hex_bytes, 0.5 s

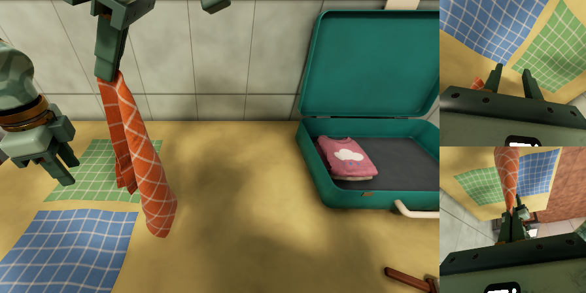R -140 90 246, -49 87 2, 0 3 -100, 2. L -302 297 259, 0 100 1, -33 -1 94, 40. Base. Head 0 42. Camera 1263, 0 67 74, 100 0 0

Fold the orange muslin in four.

9C681D84C80C801816FA9800800800800800800A38800800800800800
